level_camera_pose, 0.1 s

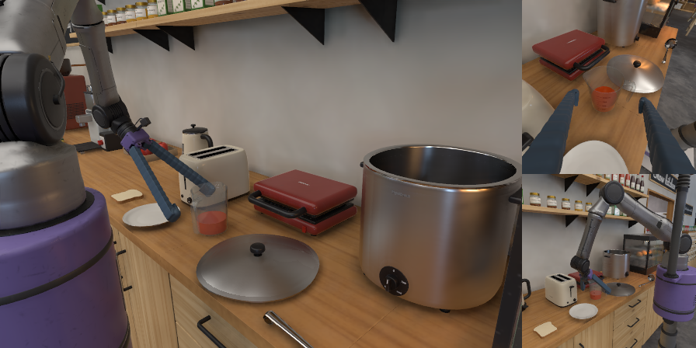R -238 471 1131, 66 70 -28, -38 0 -92, 189. Camera 568, -1 32 95, 100 4 0
R440618533566570472462500408189

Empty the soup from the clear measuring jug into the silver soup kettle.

R445625531566570473462500408189
